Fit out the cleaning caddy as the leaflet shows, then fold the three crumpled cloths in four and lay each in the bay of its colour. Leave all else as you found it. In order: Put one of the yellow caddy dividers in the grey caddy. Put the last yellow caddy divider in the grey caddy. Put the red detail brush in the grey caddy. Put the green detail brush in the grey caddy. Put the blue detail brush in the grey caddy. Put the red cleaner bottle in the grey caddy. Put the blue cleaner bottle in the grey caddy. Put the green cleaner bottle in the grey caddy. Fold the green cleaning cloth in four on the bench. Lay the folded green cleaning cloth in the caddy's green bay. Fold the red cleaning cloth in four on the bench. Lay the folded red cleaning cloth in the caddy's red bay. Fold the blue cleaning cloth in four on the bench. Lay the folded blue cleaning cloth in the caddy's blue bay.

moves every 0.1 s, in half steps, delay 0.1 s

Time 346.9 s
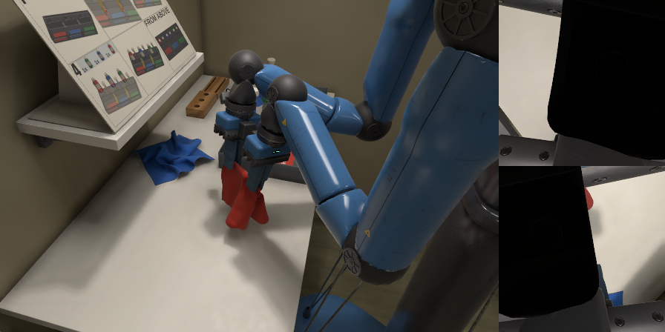C538 R495635425487597480418478448011e575609437 L507635406476597497582522552006e552609341

R528480541497534503500 L506480531497534503500
R531482541499536502497 L506482531499536504500
R531484541500534500500 L503482531500536503500
R527484536502530501500 L503484528500530500500
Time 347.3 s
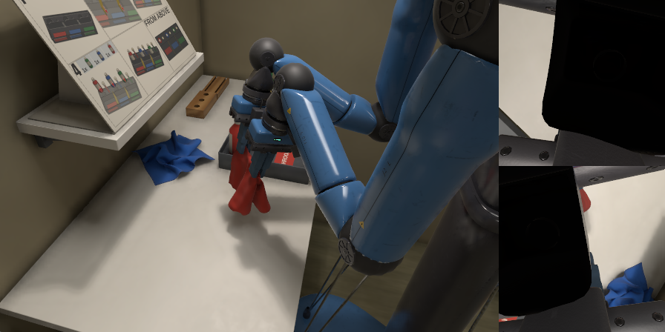C538 R501630435479596482407475472006e584609437 L508630413473596503592525528006e551608344

R521486531502526501500 L502488525500526500500
R515492523500520500500 L502490517500520500500
R510496513500512500509 L502494510500512500500
R505498507500506500500 L501498506502506501500
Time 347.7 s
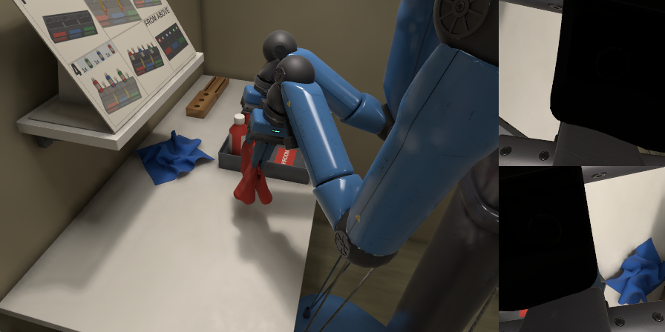C538 R506628441476596486404474488006e589609436 L509628418474596507596525512006e550608347

hold
hold
hold
hold
